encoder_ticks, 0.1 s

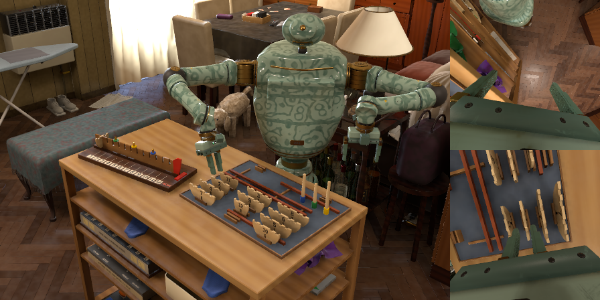R joints 110 63 -110 103 -104 74 -33, 518 -306 97, 19 22 -96, 76 -64 0, 23. L joints 97 60 -93 132 121 -106 105, 371 234 95, 0 0 -100, 0 100 0, 110. Torso joints 303. Base. Camera 2096 -95 1016, -88 -10 -47, -11 99 -1
3303,2763,797,3216,866,2893,1671,23,3156,2735,994,3550,3422,839,3247,110,303,0,0,2048

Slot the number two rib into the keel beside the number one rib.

3280,2763,796,3216,859,2864,1683,23,3156,2735,994,3550,3422,840,3247,110,303,0,0,2048
